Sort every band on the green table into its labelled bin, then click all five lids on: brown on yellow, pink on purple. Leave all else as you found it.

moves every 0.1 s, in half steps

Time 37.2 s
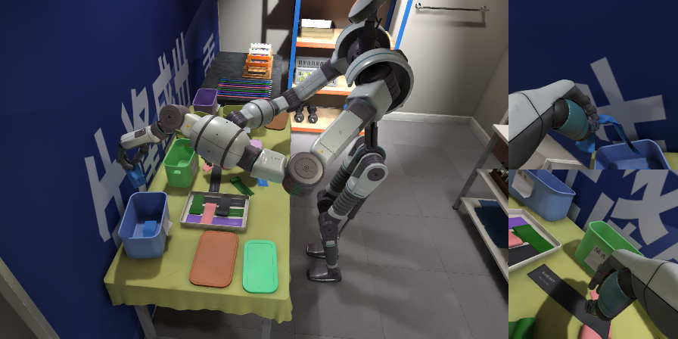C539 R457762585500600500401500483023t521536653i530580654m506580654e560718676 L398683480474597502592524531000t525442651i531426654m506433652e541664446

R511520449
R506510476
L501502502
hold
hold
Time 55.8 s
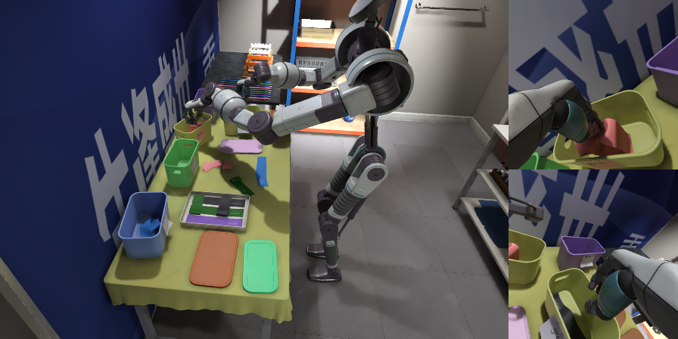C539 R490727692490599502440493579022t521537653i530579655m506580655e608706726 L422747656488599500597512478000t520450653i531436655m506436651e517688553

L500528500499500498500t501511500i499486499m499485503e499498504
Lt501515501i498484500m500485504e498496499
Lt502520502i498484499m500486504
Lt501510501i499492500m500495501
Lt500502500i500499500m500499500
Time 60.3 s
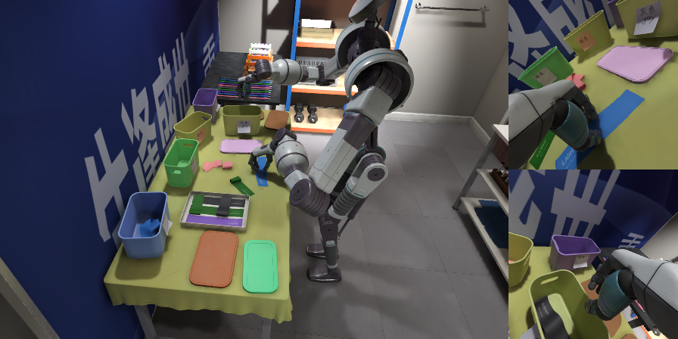C539 R491727702490599502440493579022t521537653i530579655m506580655e613702730 L517776594500600499597500474022t521463653i530421654m506420654e557713472

L499510498t500496500i500504500m500505500
hold
L500506500t500495500m500506500
Lt500494500i500504500m500501499
Lt500499499i500504500
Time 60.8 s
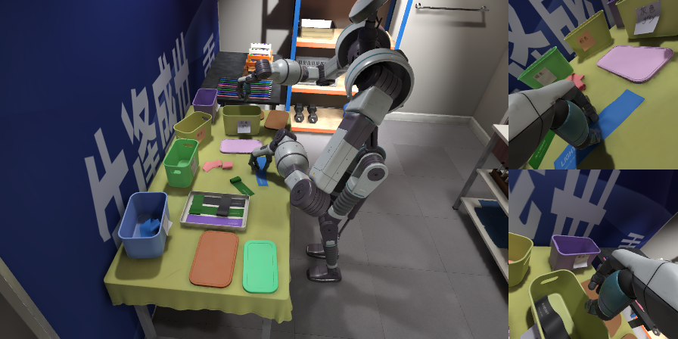C539 R491727702490599502440493579022t521537653i530579655m506580655e613702730 L517776594499600499597500474017t521461654i530426654m506423655e558713472

Lt500499499i500504500
L499506498i500505500
Li500505500
Li500501500
Lt502480494i499512495m500506498
Lt505462485i499524489m500513495
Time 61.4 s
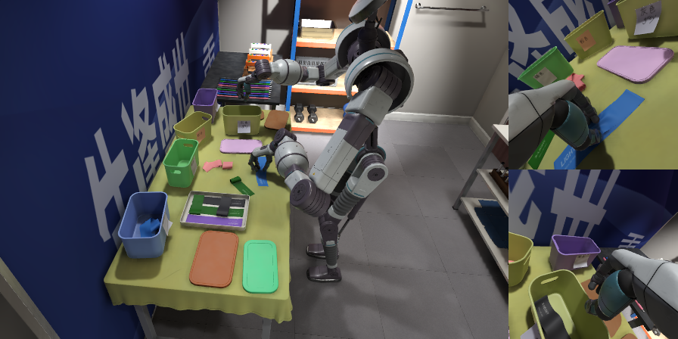C539 R491727702490599501440493579022t521537653i530579655m506580655e613702730 L517776594499600500597501474013t521459653i530429655m506424654e558713472

Lt507452475i499533482m501517492
Lt506463479i498526485m501513494
R499500496 L500498500t505464480i496527486
R496506478500496500500 L499478498t506464479i498528485m500508497
R493510452500492500500e484512488 L499450498t507463479i498529485m500509497
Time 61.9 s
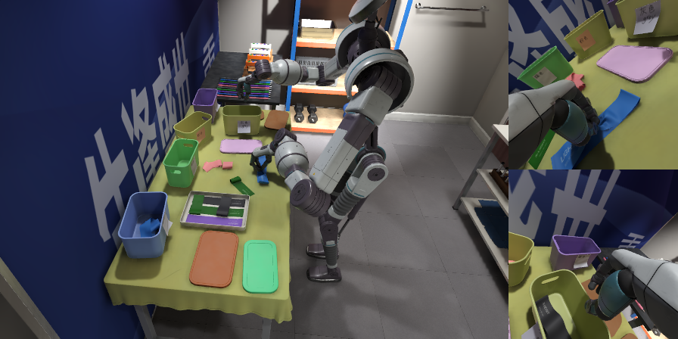C539 R490728700490599501439493579022t521537653i530579655m506580655e613703729 L518775594499600499597500474000t521446649i530434653m506434650e558713472

R492516423499486498500e473520478 L500418500t507462478i498531483m500510496e474478497
R489520404499482498500e466530468 L502396499m501510496e467472499
R488522392499482498500e462536458 L500382500t507461478i498532483m501511496e463470502
R489522389499482498500e459536455 L500380500e460472506
R489522389499480498500e458534453 L495380497t507460477i498532483m501511495e458468507
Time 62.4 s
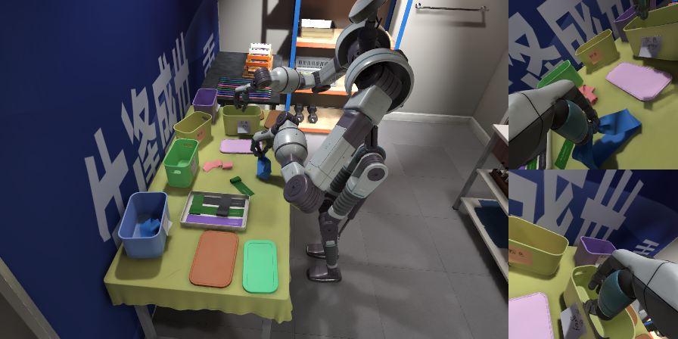C539 R488732676491600500429494570022t521537653i530579655m506580655e604710721 L517749594499600500597501474000t521446650i530436654m505436651e550706471

R487524390499480498500e460534451 L489384490t508459476i498533482m502512494e457464503
R487522390499480498500e457532449 L475390476e462454489
R487524390499480498500e459532447 L458400459498500501500e470446473
R487524388499480498500e459530447 L441420441499500504500e487442452
R487520388499480498500e458528445 L430438432502498506500e503440435
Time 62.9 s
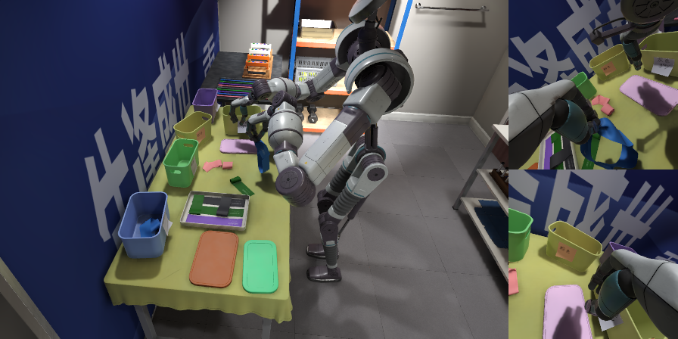C539 R485738648493600499417495556022t521537653i530579655m506580655e593718708 L509723586498600499597502474000t522446650i530436654m507435652e542694466

R488520387499480498500e460526442 L422456424502496506500e516440427
R489522389499482498500e461524440 L419464420502496506500
R489524389500482500500e461522440 L417468421502498506500
R489522389500480500500e461520440 L417468421502498506500
R487522390499480498500e463518438 L417470421502498506500
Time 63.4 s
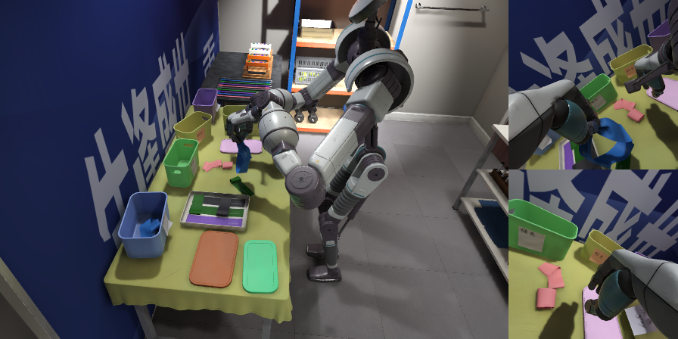C539 R482744620495600499409496541022t521537653i530579655m506580655e583724692 L489713566493600500597507477000t522446650i530436654m507435652e548680449

R487520390499480498500e462514436 L417468421502496506500
R489522389499480498500e464512435 L417468421502496506500
R489524389499480498500e464512435 L419470420502498506500
R487522390500482500500e464508433 L419468420502498508500
R487522390500482500500e465506433 L419468420502498508500
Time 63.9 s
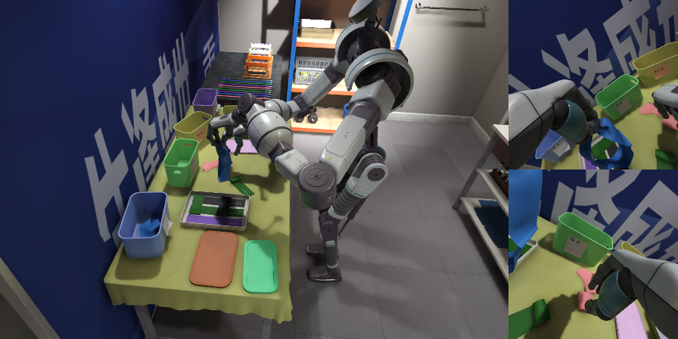C539 R479750591497600499403497525022t521537653i530579655m506580655e573727675 L467705546489599501597511479000t522446650i530436654m507435652e554668438

R489520389499480498500e467504432 L417468421502496508500
R489522389499480498500e469502432 L419470420502496506500
R487522390500480500500e469500430 L419468420502496506500
R487522390500480500500e469496430 L417466421502498508500
R489522389499480498500e471494429 L417470421500498508500
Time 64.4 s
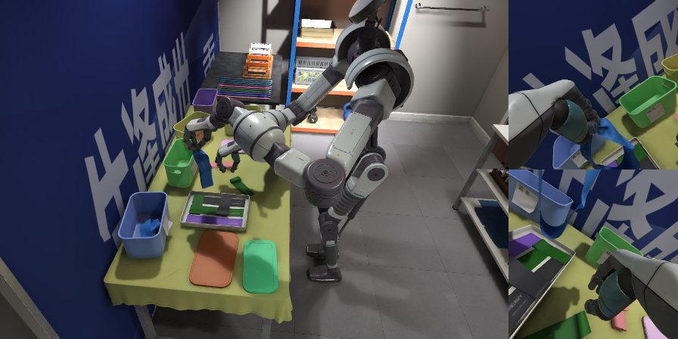C539 R475756563499600500400499508022t521537653i530579655m506580655e564727656 L446697525484599502597516482000t522446650i530436654m507435652e557661434

R487520390498482499500e470492427 L419468420500498508500
R489522389498482501500e474490424 L419468420500496506500
R490522391500480500500e474488424 L419472420502496506500
R488520393500480500500e476484426 L417468423502496508500
R488520402500482500500e465472439 L417472421500498508500
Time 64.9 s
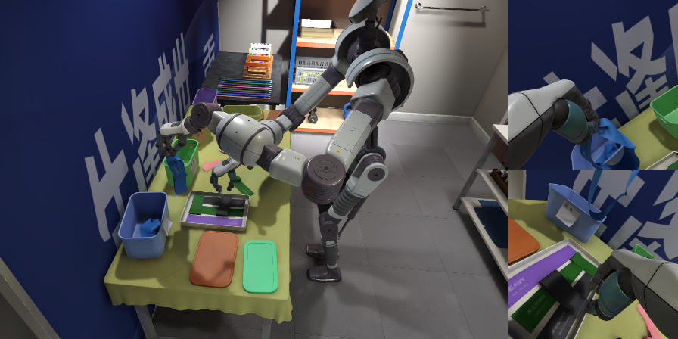C539 R472761534500600500400500490022t521537653i530579655m506580655e556724636 L424689505479598502597521484000t522446650i530436654m507435652e555657434

R491516422498486501500e457464462 L417476421500498508500
R492510448498492501500e456462483 L417478421500496508500
R496506476498496499500e474478495 L418482425500496506500
L423482429500496506500
R501500502 L439488444500498506500
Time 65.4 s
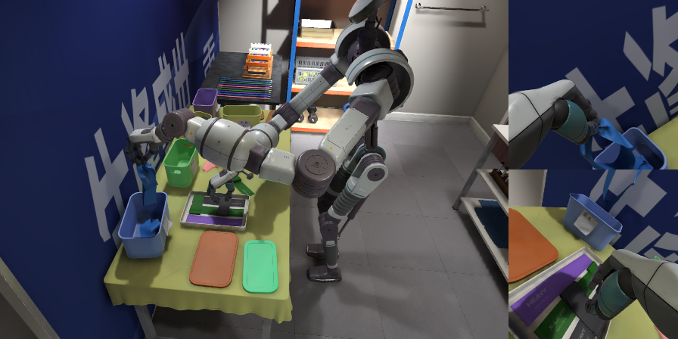C539 R471763522500600500401500483022t521537653i530579655m506580655e548717630 L403684485474597502596526487000t522446650i530437654m507435652e547656439

L459492461
L480496478499498504500
hold
L500502500
hold
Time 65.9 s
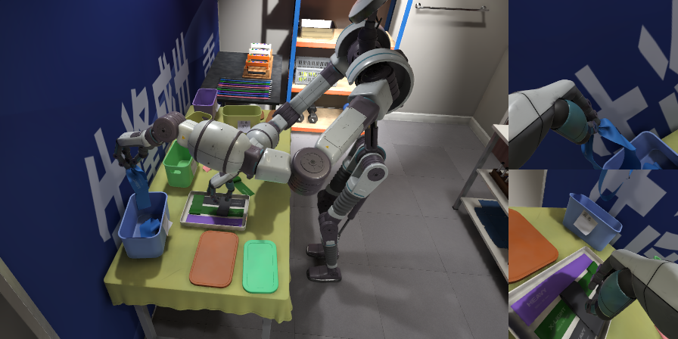C539 R471763522500600500401500483022t521537653i530579655m506580655e548717631 L397683479472596502595528488000t522446650i530437654m507435652e545656441

hold
hold
hold
L501502502
hold
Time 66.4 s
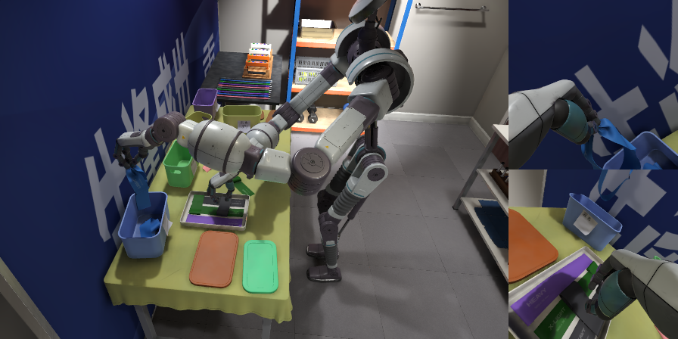C539 R471763522500600500401500483022t521537653i530579655m506580655e548717631 L397683479472596502595528488000t522446650i530437654m507435652e545656441

hold
hold
hold
hold
hold
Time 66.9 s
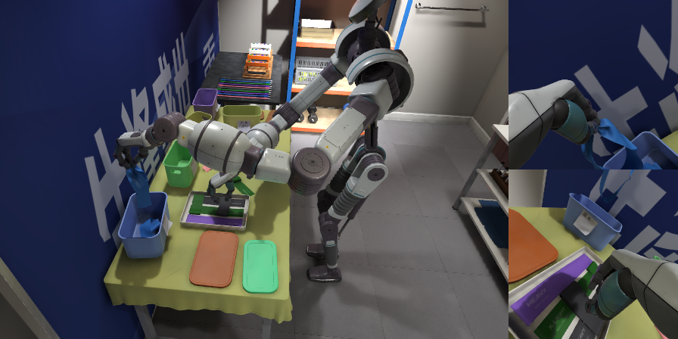C539 R471763522500600500401500483022t521537653i530579655m506580655e548717631 L397683480472596502595528488000t522446650i530437654m507435652e545656441

hold
R499518502e490492509 L500524500499500498500
R499536504e483486515 L500550500499500496500
R498548507e491492513 L500584500500500494500
R497544505e502502506 L498600499500500492500
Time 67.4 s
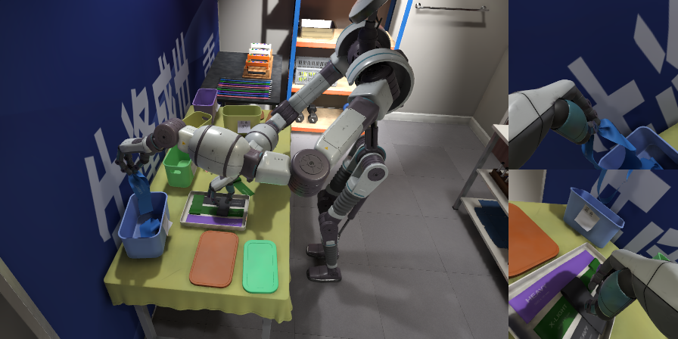C539 R471769523500600500401500483022t521537653i530579655m506580655e546716633 L398692480474597502596526488000t522446650i530437654m507435652e545659442

R499532504 L499612498500500492500
R501520502t500502500i500498500m500498500 L500616500500500492500
R500510500t500504500i500495500m500494500 L501616502500502492500
L500616500498502492500e491532521
R501510502t500505500i500494500m500494500 L499618498498500492500e490532523
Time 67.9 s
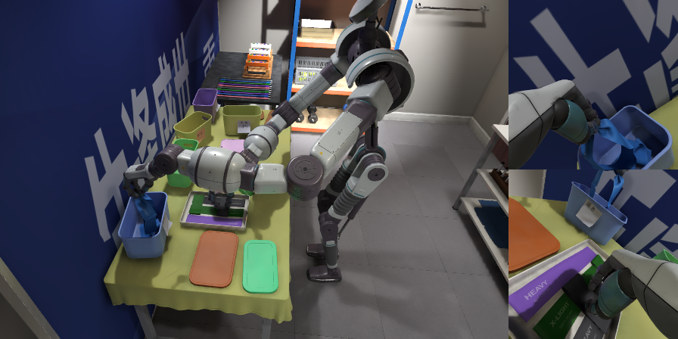C539 R471773523501600499401500483017t521538653i530576655m506575655e547716633 L398722480482598502597518486000t522446650i530437654m507435652e543668447

Rt501500500i500494500m500494500 L498616499500500492500e489534528
Ri500493499m500493499 L498610501500500492500
Ri500492499m500493499 L498604501498500492500t507460477
Ri500492499m500493499 L498582501498500494500t504472486i498522489m500506497
Ri500493499m500493499 L498554499t501497498i499501497m499494501
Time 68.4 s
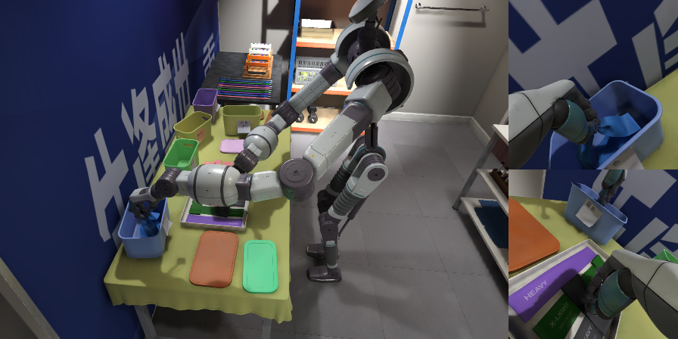C539 R470773523501600499401501483013t521537654i530570656m506569656e547716633 L399749480489599501598511486000t522446650i530436654m507435652e540677455

Ri500492499m500493499 L499526498t500515502i500486500m499486502
Ri500492499m500498499 Lt500519503i500483501m499485503
Rt501504499i500496498m500497498 Li499486501m500488503
Rt503524493i499485493m500490495 Lt500508502i499494501m500496501
Rt505541484i498473487m501483492 Li499500500
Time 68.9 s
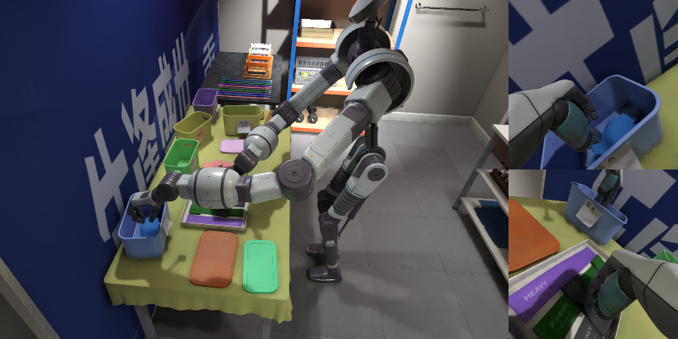C539 R471773523500600499401500483008t521537653i530566655m506567655e547716633 L399752479489599501598511486024t522464653i530420655m506420655e540678456

Rt508553474i498465481m502479489 Li500501500m500501500
Ri498468482m502481490
Rt508548475i498468482
Rt508548474i498467481m503481489
Rt508548474i498466481m502480489
Rt508549474i497465481 L498500499
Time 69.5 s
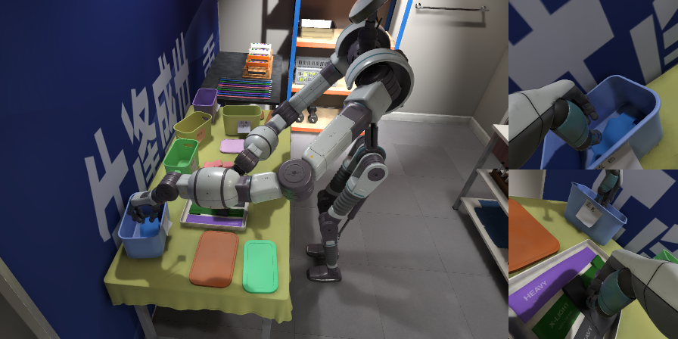C539 R470773523500600499401500483000t521544652i530562654m505563655e547716633 L399752479489599501598511486023t522464654i530421655m506421655e540678456

hold
Ri497465480
Rt508551473
R504498501 L500486500
R504474501 L500462500
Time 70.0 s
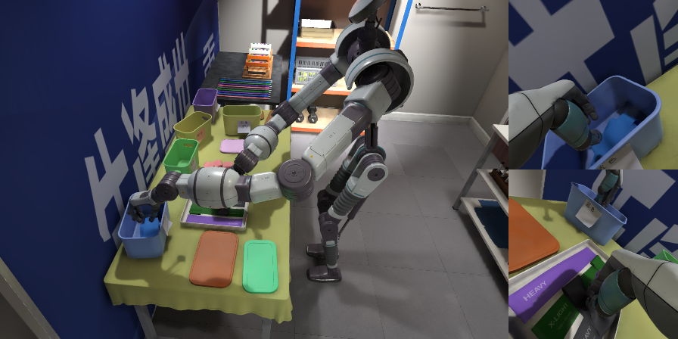C539 R471773523500600500401500483000t521543653i530561654m506557652e547716633 L398751479490599501598510486023t522464654i530421655m506421655e540678456

R502442501t508551472 L500432500
R500408500e477476508 L505406505e505458472
R500392500e471468506 L522406521501500498500
R500386500e468466502 L543424546501500496500
R502388501e469468500 L548460549
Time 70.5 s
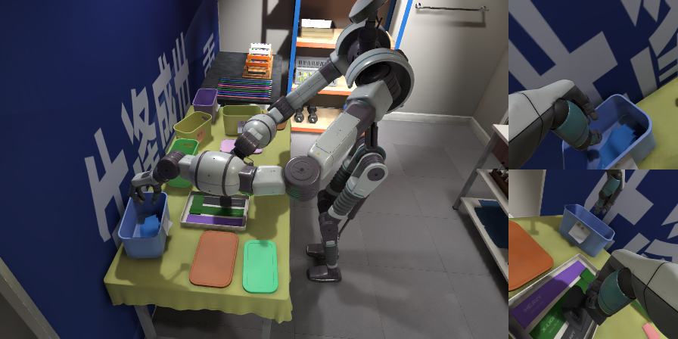C539 R471748524500600499401500483000t521543653i530561654m506557652e542711634 L404730485490600501599510486023t522464654i530421655m506421655e543670448

R500386506e467466501 L528484528
R499388519500502500500e470466510
R502396539500506500500e475472523
R506410562498510501500e486482539 L515506519499500498500
R510426582496518501500e497494552 L545506552499500496500
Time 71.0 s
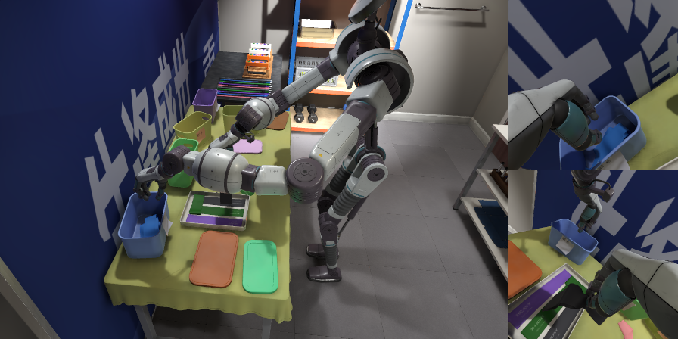C539 R472722533499600498401499488000t521543653i530561654m506557652e535704639 L408729489491600501599509487023t522464654i530421655m506421655e545669446

R512444600497522503500e507502564 L570518576499500496500
R512458608497522503500e515508571 L578536583500498494500
R513468612499522502500e520510575 L572554576500498494500
R512474613499522502500e519504580 L562566570500500494500
R509474611499522502500m501486492e507480595 L559578567500500494500
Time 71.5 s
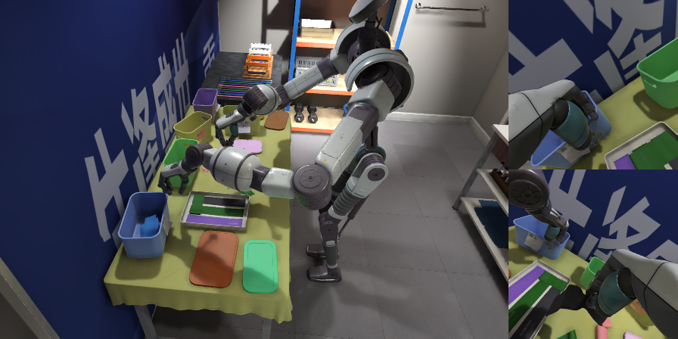C539 R475712560495600495400495507000t521543653i530561654m506557652e539706658 L426741509495600500599505487023t522464654i530421655m506421655e551674444

R510472613499522502500e507472597 L556582564500500494500
R512470615497522503500e518480590 L553582560498500494500
R514474614497522503500t508552472e530496581 L552582556498500494500
R513474612499520502500e533498576 L544572548
R511472611499520502500e534494574 L532552535501498498500
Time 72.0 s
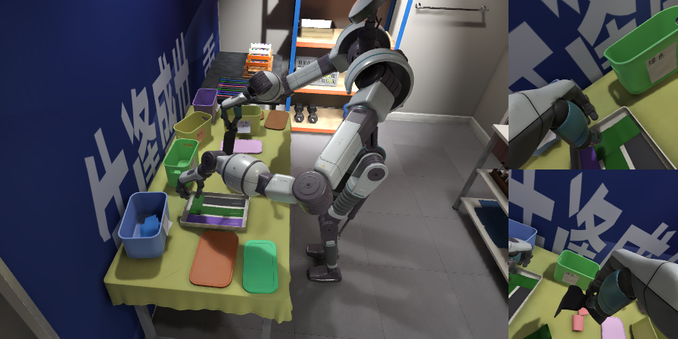C539 R478705589491599493404493525000t521544653i530561654m506557653e545702681 L439760523499600500599501488023t522464654i530421655m506421655e553684448

R511472611499522502500e536490573 L518532522
R512472613499522504500e540488572 L508514508499500498500
R513472612499522504500e542488572
R513474612499522504500e544486571
R513474612499522504500e544484571
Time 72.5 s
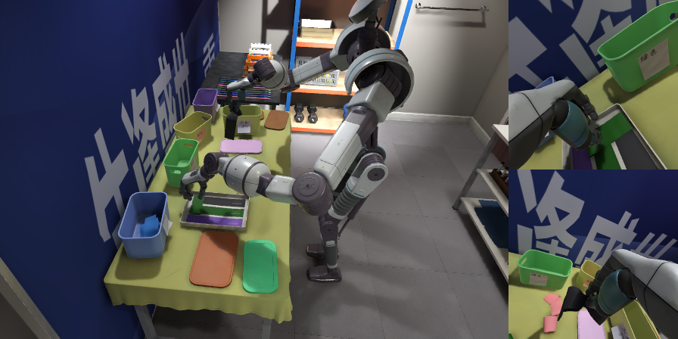C539 R481697617485599493410489543000t521544653i530561654m506557653e555699700 L441763525500600500599500488023t522464654i530421655m506421655e554686449

R511472611499522504500e547482568
R511472611499520504500e549478566
R513470610499520504500e551474565
R515474612501522504500e554474564
R513472610501522504500e554472562
